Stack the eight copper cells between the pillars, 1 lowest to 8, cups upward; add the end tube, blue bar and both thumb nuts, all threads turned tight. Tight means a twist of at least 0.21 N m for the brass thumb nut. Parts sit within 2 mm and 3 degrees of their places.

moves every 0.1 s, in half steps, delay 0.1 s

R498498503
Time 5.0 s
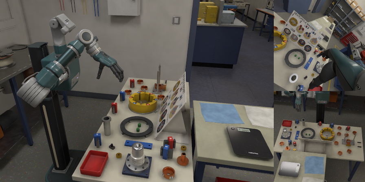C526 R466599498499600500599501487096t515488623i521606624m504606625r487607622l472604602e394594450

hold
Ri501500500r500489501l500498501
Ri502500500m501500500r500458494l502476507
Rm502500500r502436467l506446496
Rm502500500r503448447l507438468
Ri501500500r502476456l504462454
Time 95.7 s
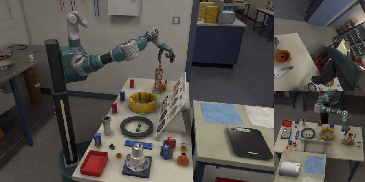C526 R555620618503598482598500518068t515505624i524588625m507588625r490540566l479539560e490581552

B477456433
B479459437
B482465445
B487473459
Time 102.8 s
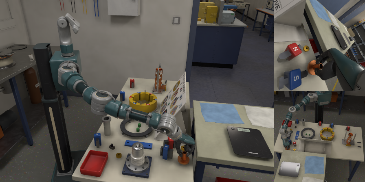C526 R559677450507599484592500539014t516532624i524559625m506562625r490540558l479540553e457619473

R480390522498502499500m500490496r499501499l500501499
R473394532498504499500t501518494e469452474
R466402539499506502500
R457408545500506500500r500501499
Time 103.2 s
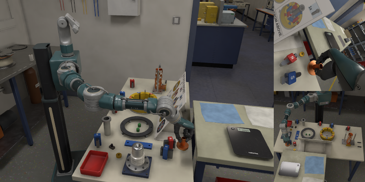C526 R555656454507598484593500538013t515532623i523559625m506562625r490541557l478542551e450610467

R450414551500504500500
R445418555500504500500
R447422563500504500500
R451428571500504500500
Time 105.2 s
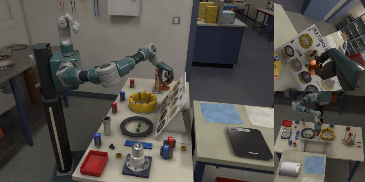C526 R545628550503598483598500518013t515532624i524559625m506562625r490543556l478542551e468590489

R516508603501508498500e542496590
R515510598500508500500e535498590
R509512574500506500500t500515495m499490495
R505512549499504497500
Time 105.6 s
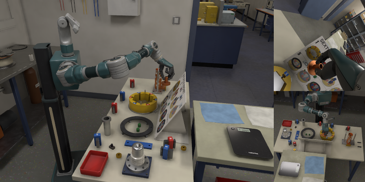C526 R549630572501599483599501511014t515532624i524559625m506562625r490543556l478542551e477588508

R501504520
R498498506
R497496501500500500500t500516495i499493498m500489495
hold
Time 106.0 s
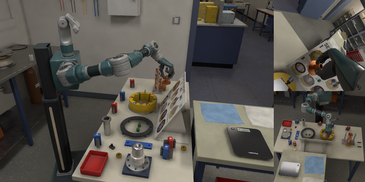C526 R550632578502598483600500510013t515532624i524559625m505562625r490543556l478542551e479589514

R498496503
R498488503e501490503
R496472502e501474503
R497454501t500515495i499495498m500490495e501462503
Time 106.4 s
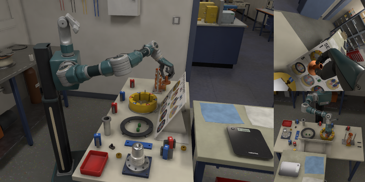C526 R550632578501598483600500510013t515532624i524558625m505562625r490543556l478542551e479588514

R497444501e501458503
R497448501e501458503
R496456502e501462503
R498464503e502468504
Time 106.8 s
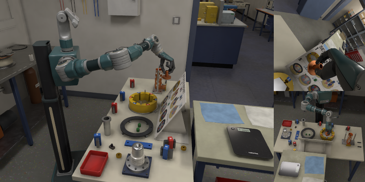C526 R550622578502598483600500510013t515532624i524559625m506562625r490543556l478542551e479579514

R498462503e503468502
R496466502e502464501
R497476501e502472501
hold
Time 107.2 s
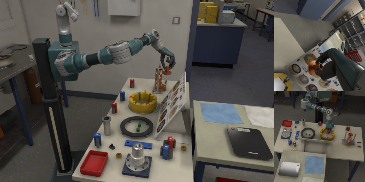C526 R550614578502598483600500510013t515532624i524559625m506562625r490543556l478542551e479571515

hold
R496498502
hold
hold
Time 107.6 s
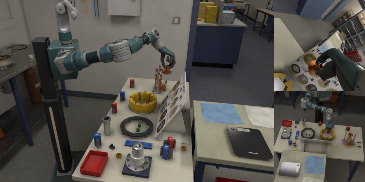C526 R550614578502598483600500510013t515532624i524559625m506562625r490543556l478542551e479570514

B500504500
B502514500
B503528500
B504542501
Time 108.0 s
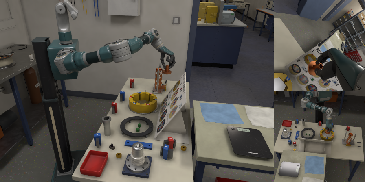C526 R550614579502599483600500509013t515532624i524559625m506562625r490543556l478542551e479570517

B505553501
B506559501
Rt501516495i498494498 B507561500
B506560500
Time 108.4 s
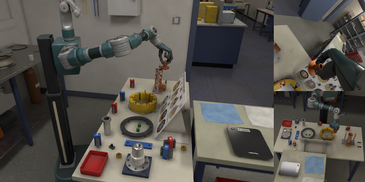C526 R549614602502598483600500510013t515532624i524559625m506562625r490543556l478542551e478570538

B506556500
B505549500
B504538500
B502525500
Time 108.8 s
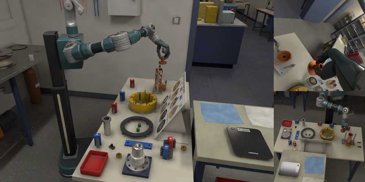C526 R548614627502598483600500510013t515532624i523559625m506562625r490543556l478542551e477570562

B501511501
hold
hold
hold
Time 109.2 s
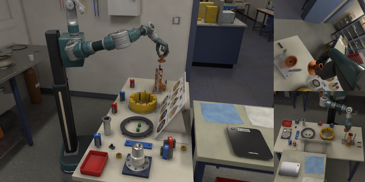C526 R548613634502598483599500510013t515532624i523559625m506562625r490543556l478542551e477570569

hold
hold
hold
hold
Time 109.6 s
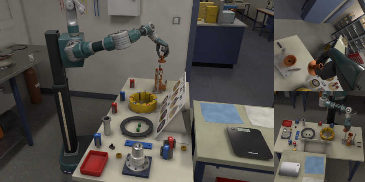C526 R548614633502598483599500510013t515532624i523559625m506562625r490543556l478542551e477570569

hold
hold
R497484508500502500500
R495476518500506500500
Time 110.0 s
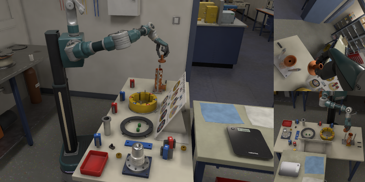C526 R548614633502598483600500510013t515532624i523559625m506562625r490543556l478542551e477570569

R491486538498512499500
R489508555498518499500
R490530561498522499500
R491544555500524500500
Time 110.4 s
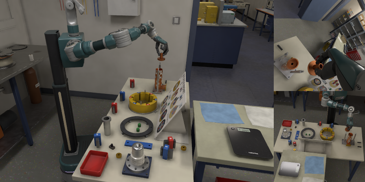C526 R547612640500598483600500502013t515532624i523559625m506562625r490543556l478542551e478569577

R493560549500524500500e510526563
R495568545499522497500e509530564
R496558534499516497500
R495540521500510500500
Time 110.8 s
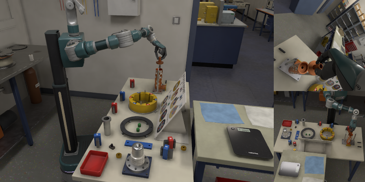C526 R546625651497598483599500484013t515532624i523559625m506562625r490543556l478542551e481574590

R495518507500506500500
R496504502
hold
hold
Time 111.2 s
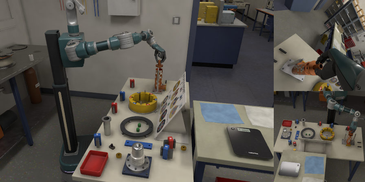C526 R546631653496598483598500479013t515532624i523559625m506561625r490543556l478542551e482577594

hold
hold
hold
hold
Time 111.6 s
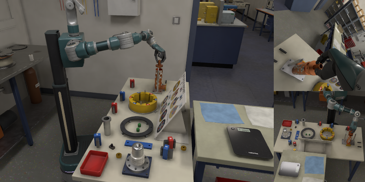C526 R546631653496598483598500479013t515532624i523559625m506561625r490543556l478542551e482577594

hold
R498498499
Rt500516494i499494498
hold
hold
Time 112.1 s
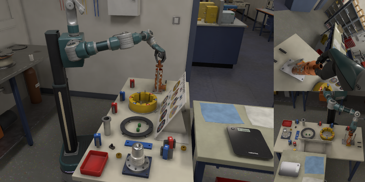C526 R546631653496598483598500479013t515532624i523559625m506562625r490543556l478542551e482577594

R497510501503500499500t500518494m500489495
R498524499504500498500
R498528499
R499522502503500499500
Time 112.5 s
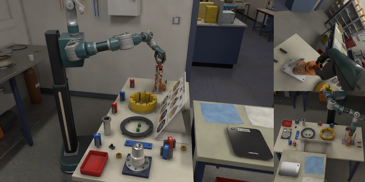C526 R547634653497599485598500479013t515532624i523559625m506562625r490543556l478542551e482579593

R498516503
R497510501
hold
hold
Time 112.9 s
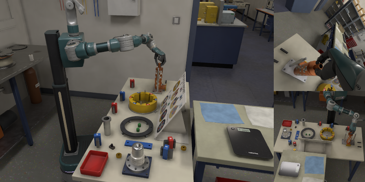C526 R547637653498599486598499479013t515531624i523558625m506561624r490543556l478542551e482581592

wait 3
R497500501
R497494501
hold
hold
